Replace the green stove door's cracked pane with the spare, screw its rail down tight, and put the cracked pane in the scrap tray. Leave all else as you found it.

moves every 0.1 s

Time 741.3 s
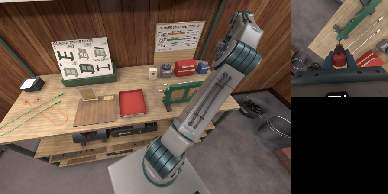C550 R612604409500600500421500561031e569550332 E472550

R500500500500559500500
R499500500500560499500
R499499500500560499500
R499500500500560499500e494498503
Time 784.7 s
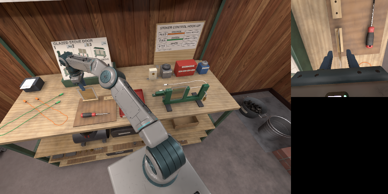C550 R389653404500600500515500401038e463589356 E472550

R498522500
R500517500
R501511500
R500506500
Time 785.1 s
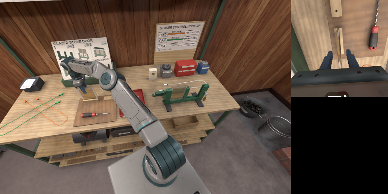C550 R389660404500600500515500401038e463592356 E472550

R500501500
hold
R500499500499500500462
hold
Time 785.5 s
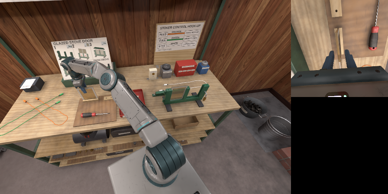C550 R389660404500600500515500401014e463593356 E472550

hold
hold
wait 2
R500489500
R500477500
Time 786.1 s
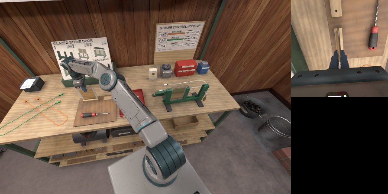C550 R389659404500600499515499401005e463593356 E472550

R503461500
R509452500
R526451501e533463508
R544457500
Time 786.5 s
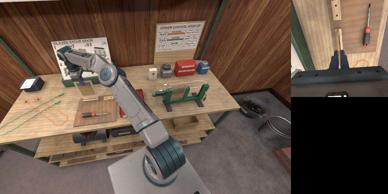C550 R393642404500600500515500401005e468582356 E472550

R559466501
R565473501
R566478500
R567478500e563466498
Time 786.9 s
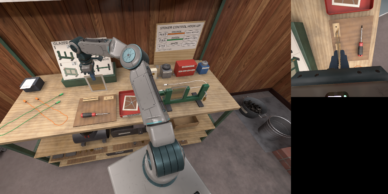C550 R417630404500600500515500401005e493564360 E472550

R568477500
R567477500
R567477500
R567478500e552476481
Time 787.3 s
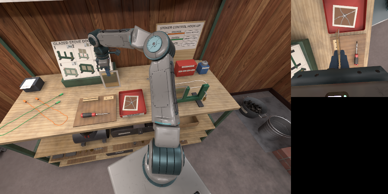C550 R444621404500600500515500401005e517551355 E472550

R567478500e550480479
R567478501
R567478500
R567480500
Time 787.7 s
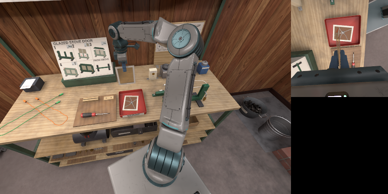C550 R471613405500600500515500401005e535543345 E472550

R567483500e539489474
R567486501
R567490501
R566493500
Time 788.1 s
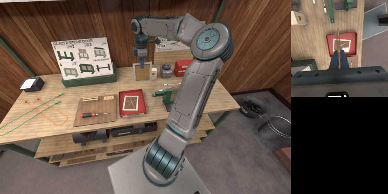C550 R498607405500600500515500401005e550539334 E472550

R565496500
R565498501e530503481
R566499501499499500500
R566500500
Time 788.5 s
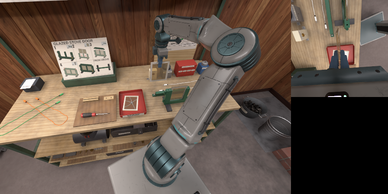C550 R525606405500600500516500401005e562540326 E472550

R566499500500500500500
R565499500
R565499500e523511488
R565500500
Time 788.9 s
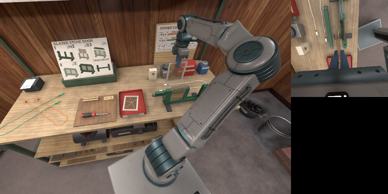C550 R552606405500600500516500401005e572543319 E472550

R565500500
R566499501
R565500501
R562503501e518519501
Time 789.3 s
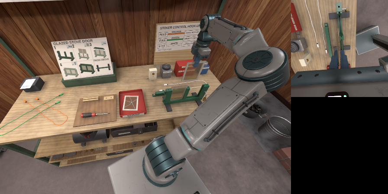C550 R578606406500600500516500401005e579548317 E472550

R545514500
R527523500
R510524500
R502519500
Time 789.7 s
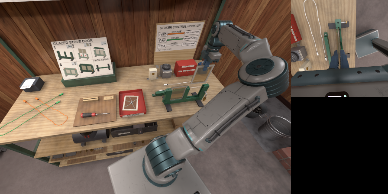C550 R592614406500600500516500401005e584554317 E472550

R499511499
hold
hold
hold
hold
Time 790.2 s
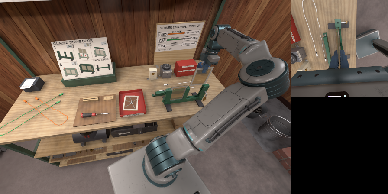C550 R592617406500600500516500401005e585555317 E472550

R500499500
R500500500499500500500
R501501500
R500503500
R500504500
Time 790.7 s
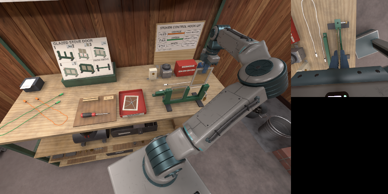C550 R592617406500600499516499401005e585555318 E472550

R500505499
R500505500
R500506500
R499505500
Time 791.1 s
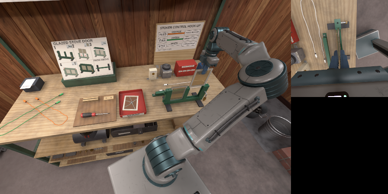C550 R592620406500600499516499401005e586556318 E472550

R499505500
R500504499
hold
hold
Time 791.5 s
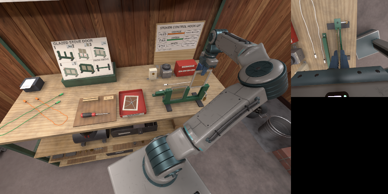C550 R592622406500600499516499401005e586556318 E472550

R500499500
hold
hold
R500511500
R500524500e508510501
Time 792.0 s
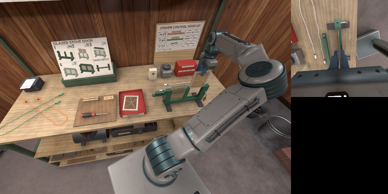C550 R592625406500600500516500401005e586557318 E472550

R500538500e511515502
R499543499e511517503
R499544499
R500540499
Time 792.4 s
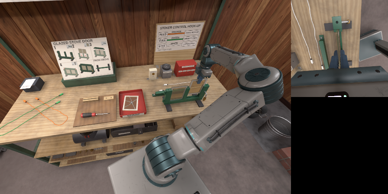C550 R592642406500600499516499401005e591563319 E472550

R500531500
R499523500
R499514500
R500510500500500500500
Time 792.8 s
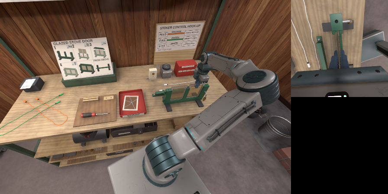C550 R592651406500600499516499401005e592567321 E472550

R500505500
hold
hold
hold
R500499500500500500500
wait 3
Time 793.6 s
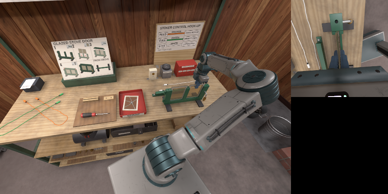C550 R592652406500600500516500401005e592568321 E472550

R500500500500500500525
hold
hold
hold
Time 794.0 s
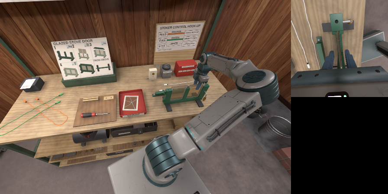C550 R592652406500600500516500401030e592568321 E472550

hold
hold
hold
R500484500
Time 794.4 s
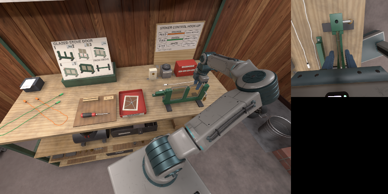C550 R592652406500600499516499401030e592568321 E472550

R499468501500500500534
R492458507501500497500
R483461515501500493500
R471473526502500489500e474483521
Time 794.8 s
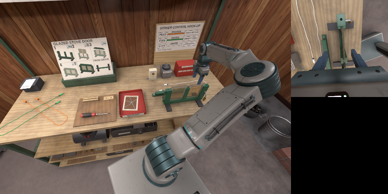C550 R588636410507600501516500401064e587560322 E472550

R463487533502500485500e470489531
R459498537503500483500e465494538
R460505536503500482500e463497539
R467521528503500484500
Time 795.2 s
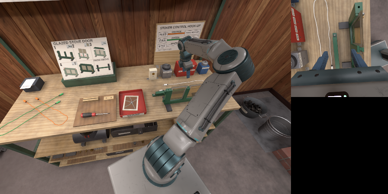C550 R572636424529596504516499401064e574557336 E472550

R477537520503499486500
R488551510502499489500
R494556503501500492500e493522522
R497556499501500493500e498525519
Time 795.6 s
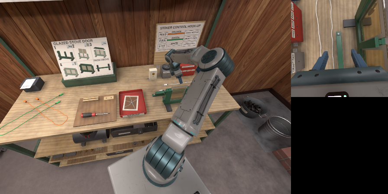C550 R567656427543590506516499401064e567563347 E472550

R498554499502500494500e497526519
R498546500502499495500e495523517
R499535499501500496500e496519513
R499519499
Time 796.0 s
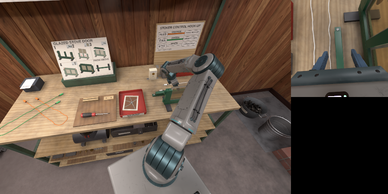C550 R566674427549587507516500401064e565573354 E472550

R500507500500500499500
hold
hold
R490508498500500500484
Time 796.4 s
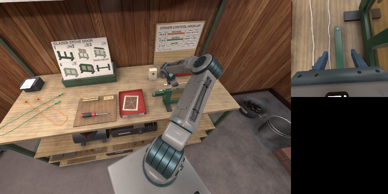C550 R566675427549587507516499401064e565574355 E472550

R481516497501500500500
R476522497
R479522498
R485521498
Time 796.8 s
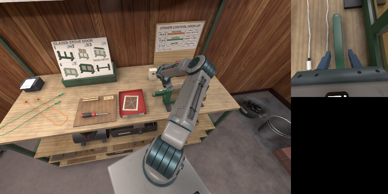C550 R557683426549587508516500401048e561578359 E472550

R491517499e497513507
R496513499
R498509500
R499505500
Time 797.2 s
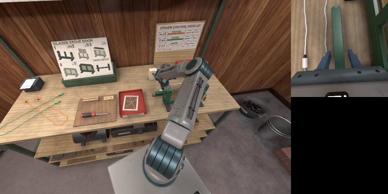C550 R556688426549587508516500401048e560582361 E472550

hold
hold
R500500500500500500460
R499500500500500500460
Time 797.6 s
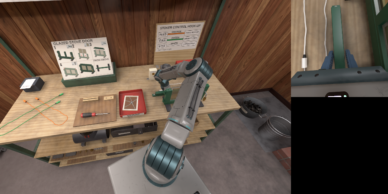C550 R556688426549587508516500401025e560582361 E472550

R499500500500500500467
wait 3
R500490500
R500479500
R500461501e502476489
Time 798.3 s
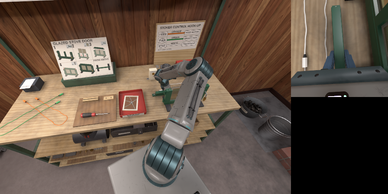C550 R555686425549587508516500401026e560580360 E472550

R500447500e501469486
R499435500e500464483
R499432500
R499432499
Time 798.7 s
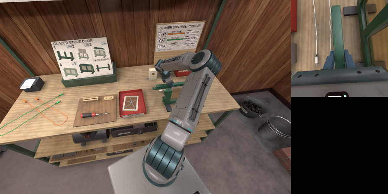C550 R555665425548587508516500401026e561567353 E472550

R500435499e495468481
R502435497
R507438492
R518451480
